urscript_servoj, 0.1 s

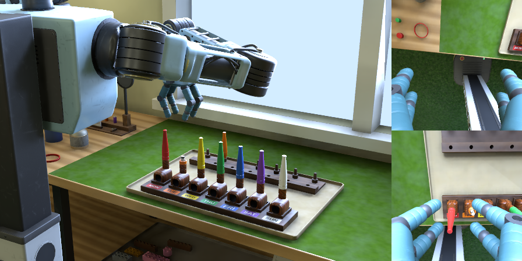R joints 70 36 -71 106 -104 101 -18, 444 -111 983, 0 -1 -100, -10 -100 1, 40, tips 19 -28 131, 19 28 131, -19 27 131, -19 -27 131. L joints 94 62 -76 136 -76 101 -14, 323 182 1087, 0 0 -100, 0 -100 0, 112, tips 19 66 131, 19 -66 131, -19 -66 131, -19 66 131. Torso joints 739. Base. Camera -828 -816 1439, 84 43 -33, 46 -89 -1
servoj([1.2200, 0.6205, -1.2387, 1.8513, -1.8143, 1.7695, -0.3125]) # right
rq_move(164) # right
set_thumb([0.019, -0.028, 0.131]) # right
set_index([0.019, 0.028, 0.131]) # right
set_middle([-0.019, 0.027, 0.131]) # right
set_ring([-0.019, -0.027, 0.131]) # right
servoj([1.6453, 1.0742, -1.3267, 2.3799, -1.3200, 1.7574, -0.2373]) # left
rq_move(0) # left
set_thumb([0.019, 0.066, 0.131]) # left
set_index([0.019, -0.066, 0.131]) # left
set_middle([-0.019, -0.066, 0.131]) # left
set_ring([-0.019, 0.066, 0.131]) # left
set_torso([0.739])
set_base([0.000, 0.000, 0.0000])

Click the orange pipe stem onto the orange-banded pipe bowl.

servoj([1.2344, 0.5906, -1.2561, 1.5714, -1.8594, 1.6889, -0.5531]) # right
rq_move(162) # right
set_thumb([0.019, -0.029, 0.131]) # right
set_index([0.019, 0.029, 0.131]) # right
servoj([1.6453, 1.0748, -1.3263, 2.3803, -1.3191, 1.7574, -0.2373]) # left
set_base([0.000, 0.000, 0.0003])
